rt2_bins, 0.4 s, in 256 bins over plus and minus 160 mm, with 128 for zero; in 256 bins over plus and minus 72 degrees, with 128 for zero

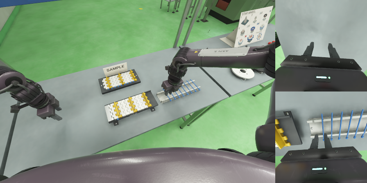R 500 -238 72, 0 0 -100, 28 -96 0, 19. L 394 396 112, 0 0 -100, 95 32 0, 50. Base. Camera 127 -6 663, 56 -5 -83, -8 -100 0

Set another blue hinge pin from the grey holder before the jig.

0 131 121 123 128 128 128 211 128 128 128 128 128 128 140 128 128 128
